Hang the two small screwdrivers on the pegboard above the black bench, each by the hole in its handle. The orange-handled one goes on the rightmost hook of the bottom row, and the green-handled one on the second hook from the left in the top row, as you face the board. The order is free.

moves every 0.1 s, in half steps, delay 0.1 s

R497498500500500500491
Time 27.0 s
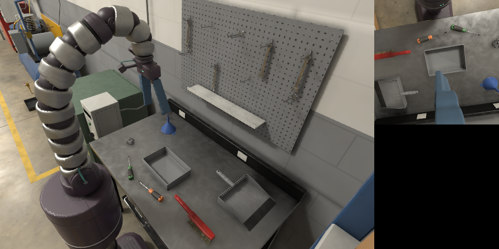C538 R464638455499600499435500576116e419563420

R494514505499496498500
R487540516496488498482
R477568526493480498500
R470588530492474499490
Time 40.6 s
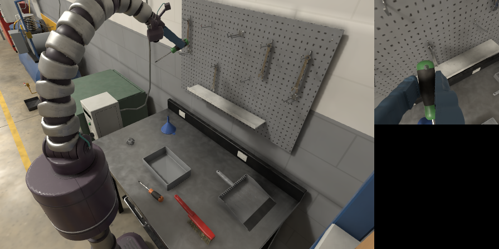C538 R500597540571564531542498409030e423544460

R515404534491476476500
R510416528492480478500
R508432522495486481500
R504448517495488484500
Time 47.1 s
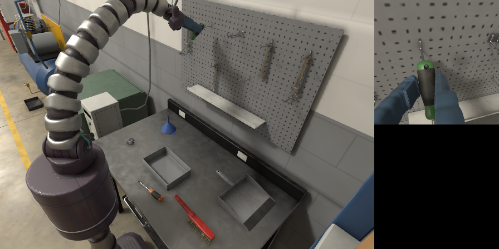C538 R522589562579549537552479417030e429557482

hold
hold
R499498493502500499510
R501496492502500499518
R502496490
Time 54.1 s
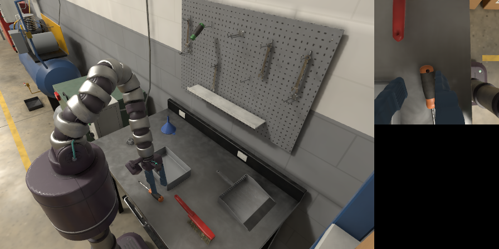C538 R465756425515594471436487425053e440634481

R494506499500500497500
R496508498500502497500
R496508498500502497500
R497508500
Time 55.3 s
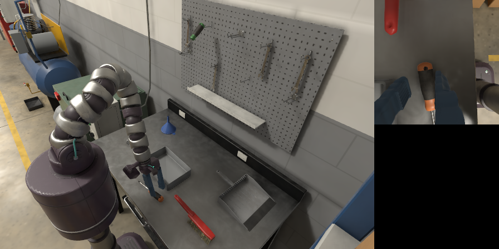C538 R463763425520594472434492425048e438642482

R496508501500500497500e535500495
R497508503500500497500
R496508498502502499500e540500488
R497508497502500499500e530506489
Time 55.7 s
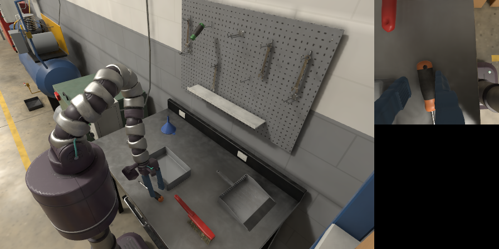C538 R463766426522594473434494425048e443643482

R497508497502500499500
R496508498502500499500
R496508498503500497500
R499508498502500496500
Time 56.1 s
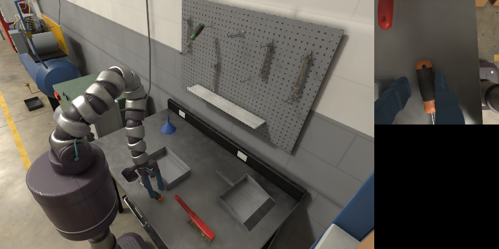C538 R463768426524594474434496425048e444646481

R500508500
R500508503503500497500
R500508500503500497500
R500508500502500496500
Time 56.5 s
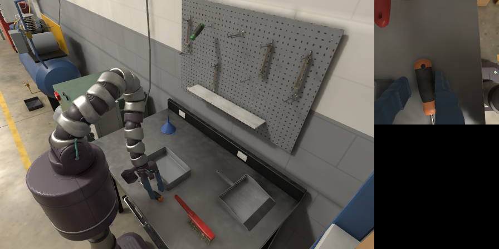C538 R463770426526593475433498425048e442649482

R500508500500502497495
R499508498500502497500
R497506497
R497502497
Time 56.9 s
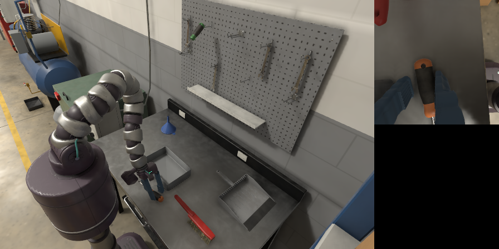C538 R463773426527593475433500426043e440653483

hold
R499496498500500500460
R499496498500500500460
R497498497500500500467
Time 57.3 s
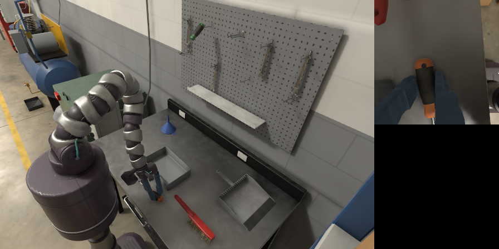C538 R463772426528593475433500426031e440652483

hold
hold
hold
R502484499
R506470501500500503500e526462491
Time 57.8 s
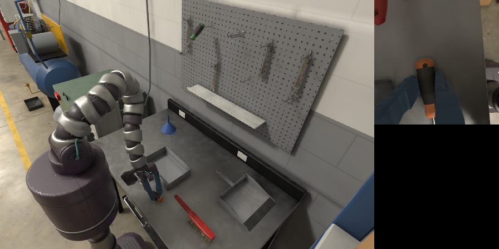C538 R463771426527593475433500426031e440651483

R508464501498500504500
R513464503
R515456506500500503500
R515444506498500504500
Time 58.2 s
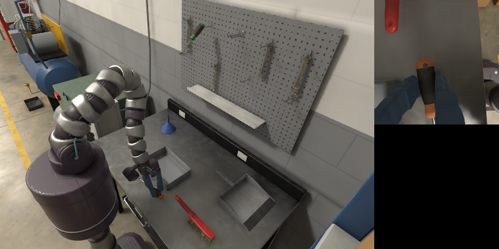C538 R466763427525593474433497426031e445640480

R518438506498500507500
R526434510498500507500
R544416516497502505500
R557406523500508503500
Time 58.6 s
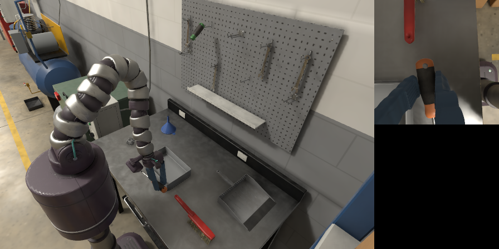C538 R472748429519594473433493426031e451620475

R561420527508526494500
R558442533513540484500
R548458533516550482500e498462494
R540468530518552480500e492476499
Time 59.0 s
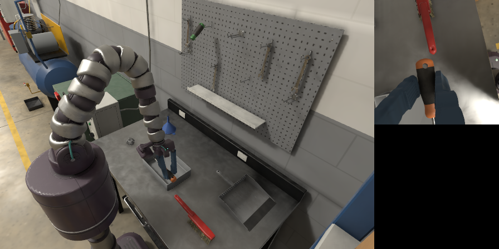C538 R483736435519595475416502445031e455604469

R545466533524556478500e492476496
R546464534525558480500e496474495
R545466533526558481500e499476493
R543466527524554483500
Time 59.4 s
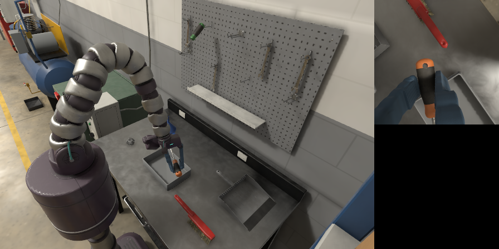C538 R493729442524595481403521486031e453599469

R541466521523552484500
R541464521524552485500
R542464523526550484500
R545462523527550486500
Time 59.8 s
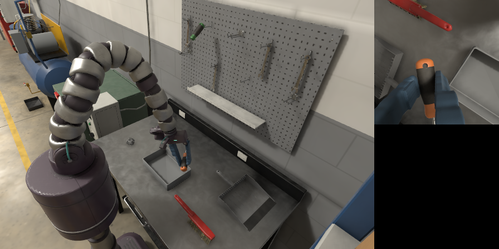C538 R502722447529595487409532528031e452595467

R544462519525550487500
R544460519527550488500e495490494
R545460517530550489500
R545458517530550489500
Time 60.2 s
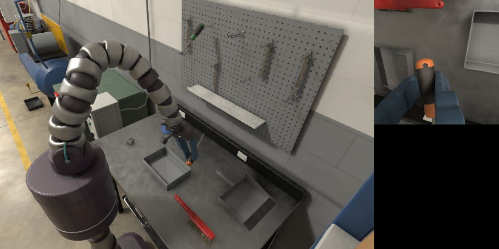C538 R512715451533594493431529566031e451593465

R547456516528550490500
R548454515529548492500
R547456513531548490500
R547456510532550492500
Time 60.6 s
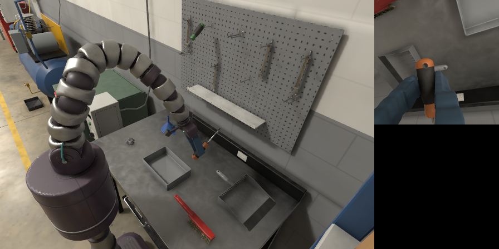C538 R523706454538593499463516592031e452589462

R547454510533550493500
R550450511533548493500
R549450506533546493500
R549450506533546493500e518480475
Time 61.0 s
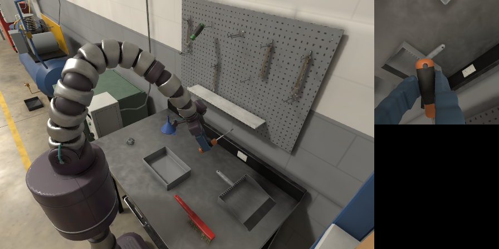C538 R534697456542590506500494600031e456585457

R551448505535548495500e518482475
R552446504536546496500e522480469
R550446501539544497500e524476463
R548446499540546498500
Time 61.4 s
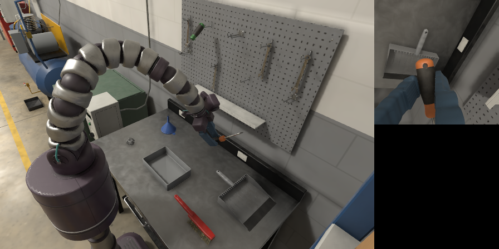C538 R545687457547587513535468588031e460581451

R550446498538546500500
R551444499537544501500
R552442494540544501500
R553440493541542500500
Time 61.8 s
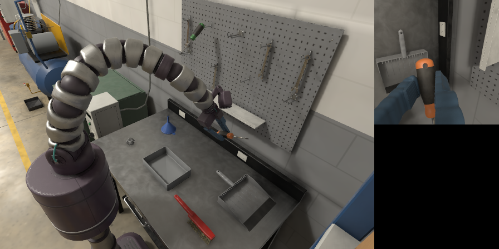C538 R556676456552583520562448558031e465577443

R551442492540542501500
R552442491541542503500
R551442489542540504500
R550440488543540506500
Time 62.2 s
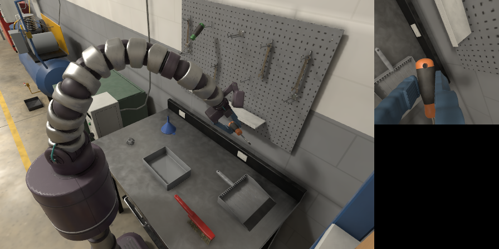C538 R568664454557578527576438518031e471573434

R550440485543538506500
R550442485545536507500
R549440484545536507500
R549436481545538507500
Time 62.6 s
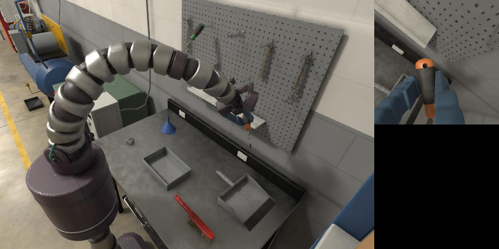C538 R580652450561572534580445475031e477571423

R549436481544536510500
R550436479546534512500
R546442478544530510500
R541444477542528510500
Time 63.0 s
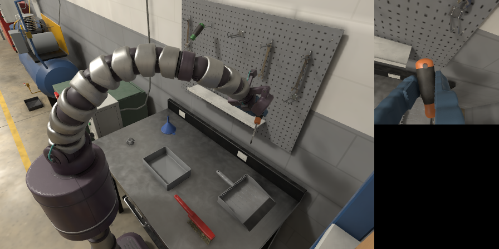C538 R591640445564566539572466440031e483571413

R533448481538526508500
R529458484531520506500
R521468488525516505500
R515474493517512505500
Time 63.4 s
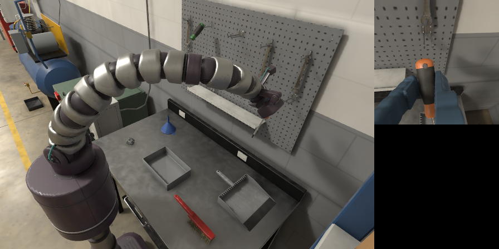C538 R598632441567561543562487423031e487571405

R505480496508506501500
hold
hold
hold
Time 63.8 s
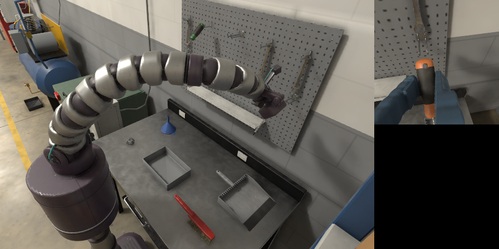C538 R599630441568559544560490421031e487571404

hold
hold
R494494502
hold
R494494502
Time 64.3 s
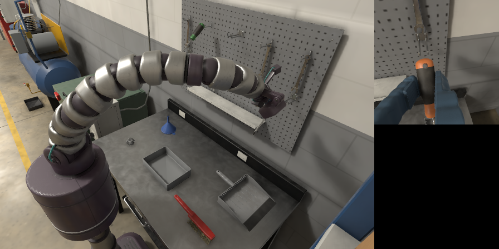C538 R599630441568559544560490421031e487571405

hold
hold
R511498507496504498500
R527500517493508495500
R535504523494506492500
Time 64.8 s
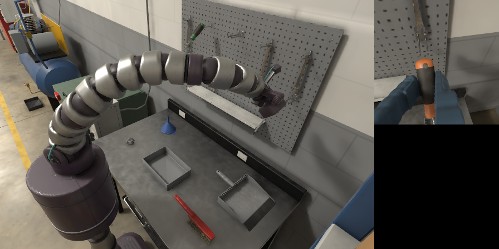C538 R601629442568560541559488420031e489573407

R532506523496504493500
R528506518
R521508514
R516506510
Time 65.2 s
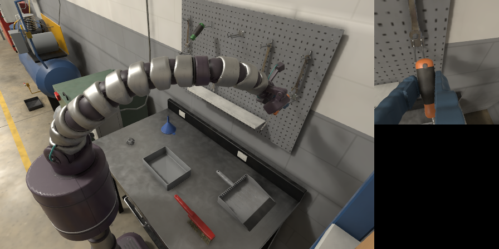C538 R609632447571559538556484419031e494579409

R510504510
R504500507
hold
hold
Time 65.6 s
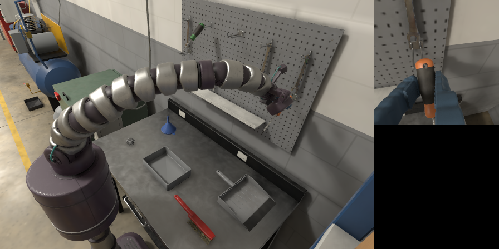C538 R612633448572559538556484419031e496581409

hold
hold
hold
R496498501
R497500503
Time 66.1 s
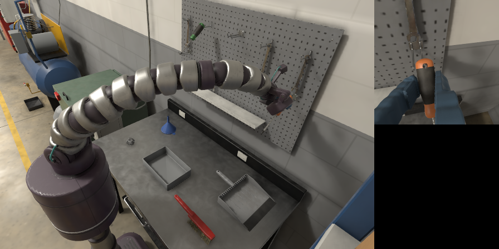C538 R612633448572559538556484419031e496581409

R498502504
R498502504
R498502504
R498502504
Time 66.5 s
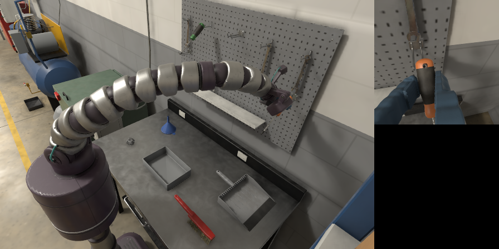C538 R612635449572559538556484419031e497583410

R500502503
R500502503
R498504504
R498504504
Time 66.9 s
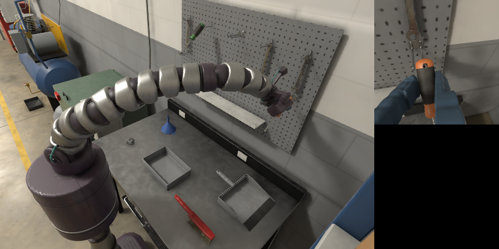C538 R613636450572559538556484419031e498584410

R498504504
R500504503
R500504503
R498502504
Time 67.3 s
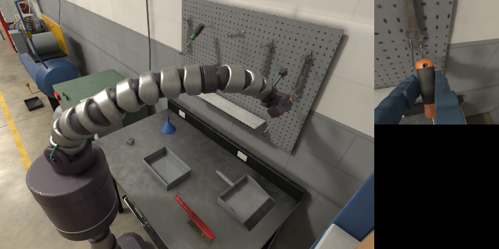C538 R614638451571559538556484419031e499586410

R498502504
R498502504
R498504504
R498504504
